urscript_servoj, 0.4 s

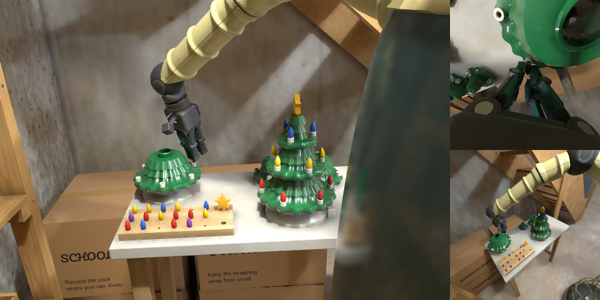R joints 116 -7 18 62 -38 -59 106, 960 -62 107, 11 -30 -95, 94 33 0, 11. Torso joints 621. Base. Camera -21 276 504, 85 -37 -36, -42 -91 -6
servoj([2.0294, -0.1167, 0.3176, 1.0798, -0.6577, -1.0313, 1.8460])
rq_move(229)
set_torso([0.621])
set_base([0.000, 0.000, 0.0000])

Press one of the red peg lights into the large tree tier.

servoj([2.0162, -0.1198, 0.3120, 1.0775, -0.6571, -1.0207, 1.8481])
rq_move(254)
